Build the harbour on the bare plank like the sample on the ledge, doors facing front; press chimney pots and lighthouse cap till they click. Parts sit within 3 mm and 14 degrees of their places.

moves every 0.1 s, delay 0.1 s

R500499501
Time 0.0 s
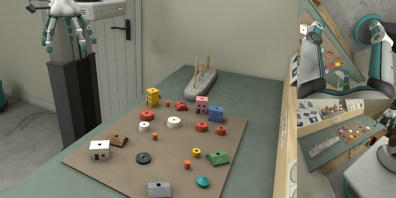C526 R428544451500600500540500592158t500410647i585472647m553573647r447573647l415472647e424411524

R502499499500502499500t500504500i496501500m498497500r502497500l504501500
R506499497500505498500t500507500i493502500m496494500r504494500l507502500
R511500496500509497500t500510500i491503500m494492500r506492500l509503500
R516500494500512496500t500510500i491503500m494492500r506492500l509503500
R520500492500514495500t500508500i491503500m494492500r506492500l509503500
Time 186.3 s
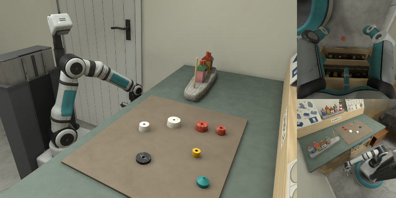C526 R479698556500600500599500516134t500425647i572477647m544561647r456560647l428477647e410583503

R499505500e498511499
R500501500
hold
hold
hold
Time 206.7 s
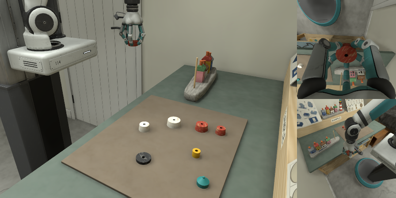C526 R478563551500600500599500516048t500469647i531490647m519525646r480527646l469490647e409444501

R499490499e503487502
hold
R499499499
hold
hold
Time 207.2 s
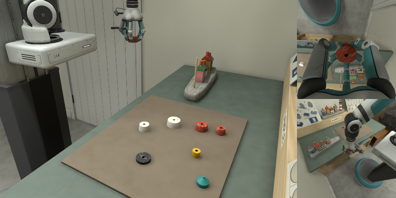C526 R478559551499600500599500516048t500469647i531490647m519525646r480527646l469490647e410439502

B501501500
B508508500
B519519500
B529530499
B536537499
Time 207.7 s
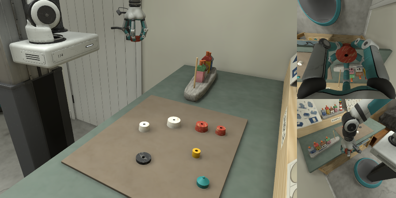C526 R484559553500600500599500516048t500469647i531490647m519525646r480527646l469489647e415439504

B539540499
B538538499
B532531499
B522522500
B510510500
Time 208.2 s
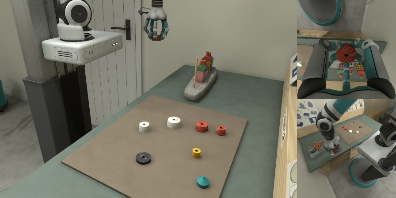C526 R511560563499600500599501515048t500469647i531490647m519525646r480527646l469490647e440439513

hold
hold
hold
hold
hold
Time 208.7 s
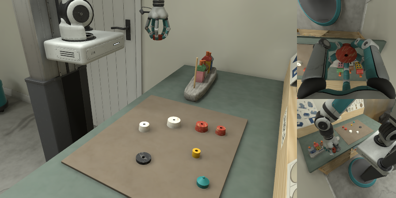C526 R511559563500600500599500515048t500469647i531490647m519525646r480527646l469489647e443438514

hold
hold
hold
R499499493
R500500486500501500500
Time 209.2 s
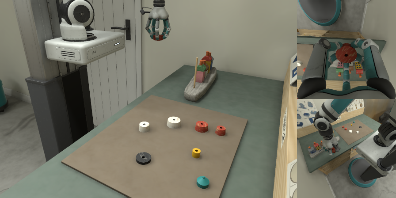C526 R512559563500600500599500515048t500469647i531490647m519525646r480527646l469489647e443439515

R501503476500505500500
R502507468500510500500
R502512460500518500500
R502515456500526500500
R502516456499532499500
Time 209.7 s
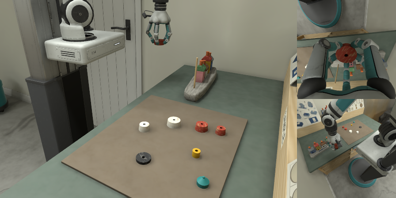C526 R513563547499600500600501495048t500469647i531490647m519525646r480527646l469489647e442438511

R501515457499534499500
R501515458500534500500
R502515458500533500500
R502516459499533500500
R501517459499533500500i486502495r508492496l514501496
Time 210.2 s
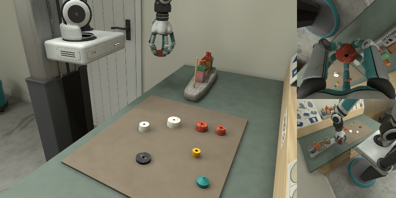C526 R514572525499600501579501438048t500469647i531490647m518525646r480527646l469489647e444438506

R501516459499533500500
R502516458499533499500
R501516458499534499500
R501517459500534500500
R502517459500533500500
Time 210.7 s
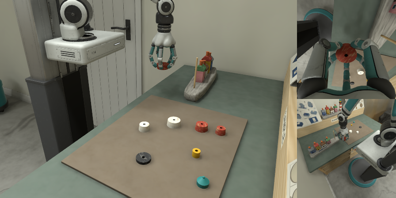C526 R516581503500600501527501404048t500469647i531490647m519525646r481527646l469490647e450439502

R502517459499533500500
R501516459499533500500
R501516459499533500500
R502517459499533499500
R502517460499533499500
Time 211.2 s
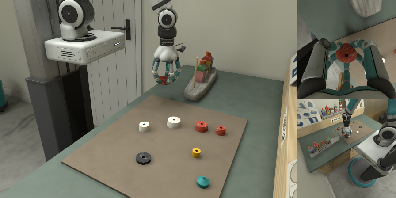C526 R517591481499600501466501406048t500469647i531490647m519525646r481527646l469490647e460444494

R501517460499533500500
R501516460499532500500
R501515464500529500500
R500512470500525500500
R500509478499519499500
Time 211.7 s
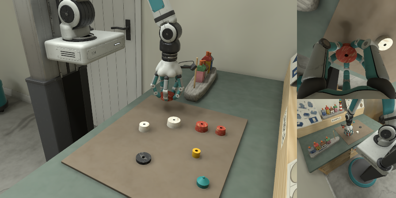C526 R518600461500600501420500440048t500469647i531490647m519525646r481527646l469490647e469450482

R500506484499513499500i486504495m494492497l514500495
R500503490499508500500
R499501495500504500500
hold
hold
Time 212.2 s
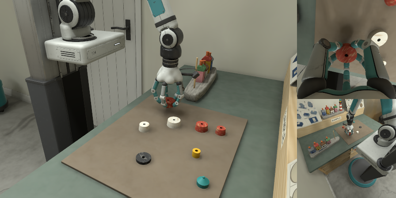C526 R519603455500600501411500455048t500469647i531490647m519526646r481527646l469490647e471453477

R499499500
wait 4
R498499499
hold
hold
hold
R499503500
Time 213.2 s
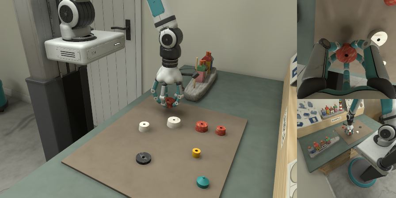C526 R519603455500600500411500455048t500469647i531490647m519526646r481527646l469490647e471453477

R499508500
R499512500
R499513500
R499512500
R498509500
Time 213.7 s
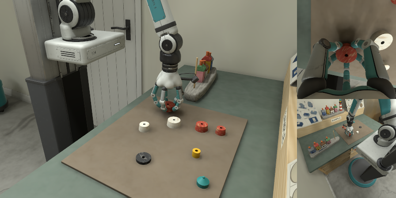C526 R519608455500600500411500455048t500469647i531490647m519526646r481527646l469490647e474456476

R499506500
R499504499t500508496i489502496m495493497r505494497l511501496
Rt500503499i496501499m498498499r502498499l504500499
Rt500499500i501500500m500501500r500501500l499500500
hold
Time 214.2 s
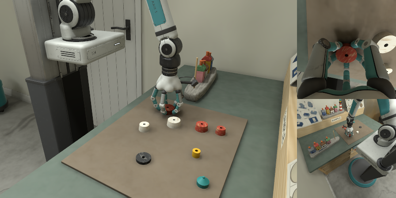C526 R519611455500600500411500455049t500469647i531490647m519526647r480528646l468490647e476458475

Rt500499500i501500500m501500500r500501500l500499500
Rt500499500m501501500r500501500l500499500
Rt500497500i503499500m502502500r498502500l497499500
Rt500493500i507497499m504505500r496505500l494498499
Rt500491500i509497499m505507500r494508500l492497499
Rt500491500m505507500r494507501l492498500
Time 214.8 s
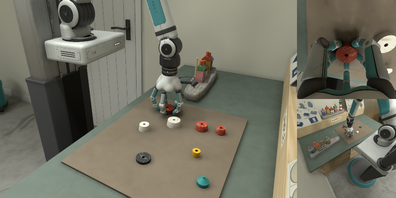C526 R518611455500600500411500455058t500464647i535489647m522529647r478531646l464488647e476458475

Rm503505500r497504500
Rr499501500l498499500
Rr501499500
hold
hold
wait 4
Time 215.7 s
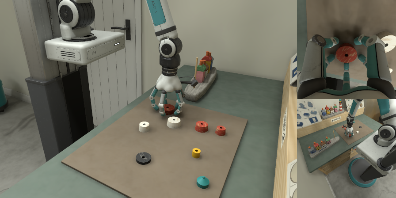C526 R518611455500600500411500455074t500455647i542486647m526536647r474536647l458486647e476458475

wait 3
R499489500
R499478500
R502471501
R505468503t500499500i502499500m501501500r499501500l499500500
R511467506t500495500i505498500m503504500r497504500l495499500
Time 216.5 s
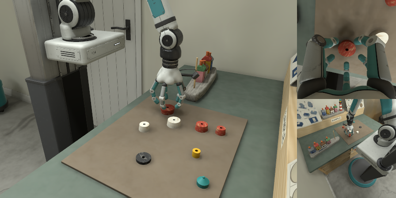C526 R519602455500600500411501455074t500455647i542486647m526536647r474536647l458486647e472453477

R515468508t500492500i508497500m505507500r495507500l492498500
R517479508t500490500i510497500m506509500r494509500l490497500
R515491507t500489500i511497500m507509500r493509500l489496500
R511506505t500489500i511497500m507509500r493509500l489496500
R506515504t500489500i511496500m507509500r493509500l489496500
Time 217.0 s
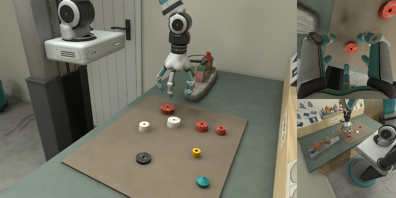C526 R527591459500600500411500455100t500442647i555482647m534546647r466546647l445482647e467449482

R502514501r495507500
R499509500
hold
hold
hold
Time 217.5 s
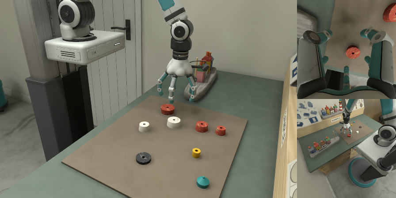C526 R529597460500600500411500455118t500433647i564479647m539554647r460554647l437479647e472452481

R499505500
R499512500
R499519500500501500500
R500522500
R499523500
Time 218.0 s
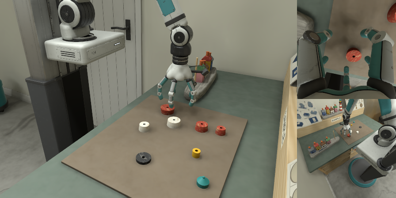C526 R529603460500600500410500456118t500433647i564479647m539554647r460554647l437479647e475455480

R499521500t500504500i499501500m499500500r501500500l501501500
R499516499t500508500i495502500m497497500r503497500l504502500
R499511499t500510500i492503500m495494500r505494500l508503500
Rt500509500i490503500m494492500r506492500l510503500
R499501500i490503500m494491500r506491500l511503500
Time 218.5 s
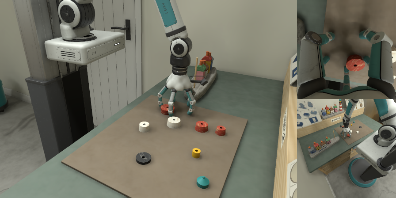C526 R529612460500600500410500456106t500442647i558481647m536551647r464550647l442481647e481461478

Rt500504500i495502500m494491500r506492500l505501500
R499500500t500504500i495502500m497496500r503496500l505501500
R499500500500500499500t500500499i499500500m500499500r501499500l501501500
Rt500502499i495501499m497497499r503496499l505502499
hold
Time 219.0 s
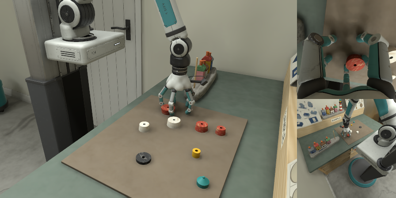C526 R529612460500600500410500456093t500447646i550484647m533544647r468544647l450484647e482461478

Rt500504500i495502499m496496499r504495499l505502499
Ri497501500l503501500
hold
Rt500499501i502499501m497499501r503499501l497499501
Ri503499501
Rt500499500m496499500
Rm496499500r504499500
Rm495499500
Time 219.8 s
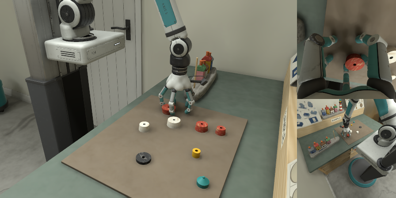C526 R529612460500600500410500456087t500450647i547484647m532541647r468541647l452485647e481461478

hold
R499499500r505499500
R499490500m494499500
R498480500r506499500
R497472498502500496500m494499499
R495472497504499493500m493499499r506498499
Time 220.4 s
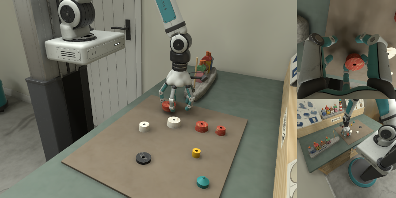C526 R529607460501600500410501456087t500450646i548484647m531541647r468541647l452485647e479458479

R494479497506499490500r507498499
R494487498507499488500m493499499
R495491497508500487500
R494491497508500487500m492499499r508498499
R494491497508499486500
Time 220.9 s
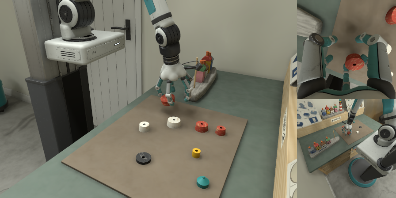C526 R527598459521597512413524457086t500450646i548484647m531540647r469541647l452485647e468451477

R494492497508499485500
R495492496508499485500m492500498r509498498
R494492497508499485500m491500498
R492490497510499481500
R490488496513499476500r509499499
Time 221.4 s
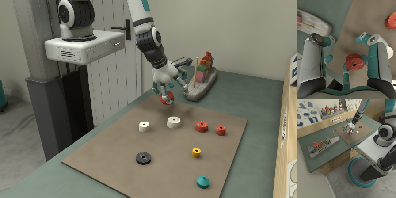C526 R525594458546585526424553461086t500450646i548484647m531541646r469540646l452485647e461449471

R489487493514499473500m490499499
R488487492515499471500m490498499r510499499
R488490493514499472500
R487494494512500475500m489498499
R489499496510500480500
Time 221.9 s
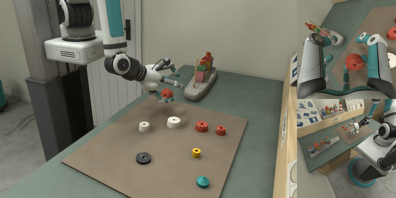C526 R520587455578545544460589478086t500450646i548484647m531542646r469541646l452485647e457458451

R492504498508499485500r511499499
R496505499505499491500
R498503500503500495500m488497500
hold
Rr512498499
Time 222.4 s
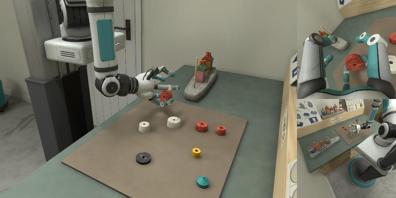C526 R518588454585524547479597488086t500450646i548484647m531541647r469541647l452485647e457472437

hold
Rm488497498
Rm487497498
Rr513497498
Rm487498498
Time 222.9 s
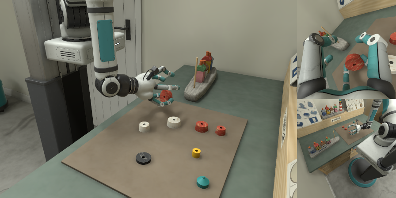C526 R518588454585524547479597488086t500450646i548484647m530541647r469542647l452485647e457472437

R499499502r514497498
Rm487498497
hold
hold
R499505501r515496498
R499511501r515496497
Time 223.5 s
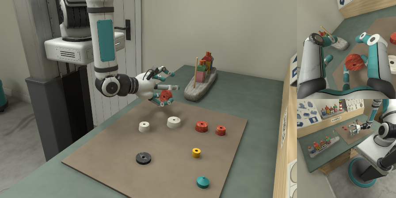C526 R518588454585524547479597488086t500450646i548484647m530541646r469542647l452485647e457472437

R500516500m486498498
R499518500r515496497
R499517501
R499513501r515497497
R499509501
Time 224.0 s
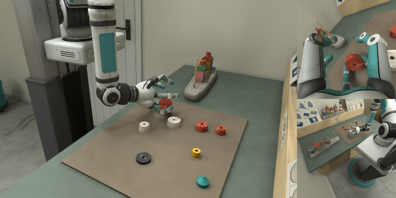C526 R518597454585524547479597489086t500450646i548484647m531541646r469541646l452485647e460480433

R499506500m485498498r516497498
hold
R499500500
hold
R498499500m484497498
hold
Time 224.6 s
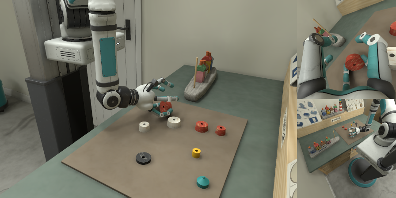C526 R518599454585524547479597488086t500450646i548484647m531541646r469541647l452485647e460483431

Rr517497497
R499500500
Rt500498501i502500500m485499498r516498498l498499500
R499498501t500495500i505498500m487502498r514502498l495498500
R499497501t500492500i508497500m489506499r511506499l492497500
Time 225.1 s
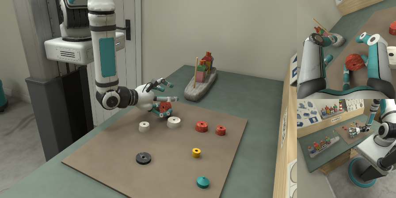C526 R517599454585524547479597488087t500448647i549484647m531541647r469541647l451484647e460483431

R500497501t500490500i510497500m492510499r508510499l490497500
R500497501t500492500i508498500m494511499r506510499
Rm495510499r506508499
R500498500m496508499r505506499
R499498500r504506500
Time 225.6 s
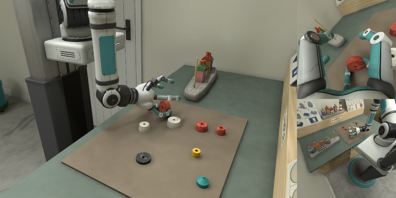C526 R517598454585524547479597488106t500437647i559481647m531552646r469551646l441481647e460482432

R499497501m496505500
Rm499502500
R499498501m499501500r501501500
Rm500499500
Rm500499500r499499500
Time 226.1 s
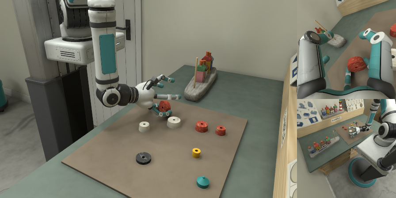C526 R518597454585524547479597488112t500437647i560481647m532556646r469555647l441481647e460481432

Rm501498501
Rm499499500r498498500
Rm502497500r497497500
Rm503497500r496497500
Rm504497500
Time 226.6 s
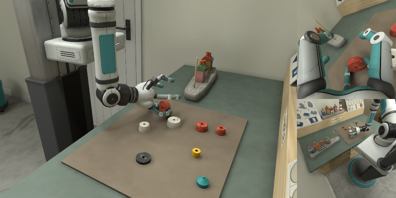C526 R517597454585524547479597488110t500437647i560481647m533554647r466553647l441481647e460481432

Rr498499500
hold
hold
R500489500t500497500i503499500m502503500r498503500l496499500
R501478501499499501500
R502474502495499509500
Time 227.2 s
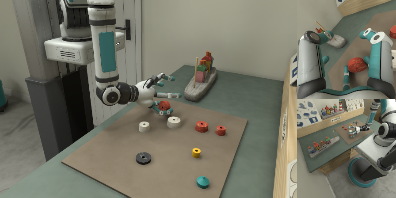C526 R518594454585524547479597488113t500435647i561480647m538552647r462552647l439480647e460479433

R503477502491500517500
R504480503488501523500
R506484505487500526500
R508490505486500528500
R510497506485500528500
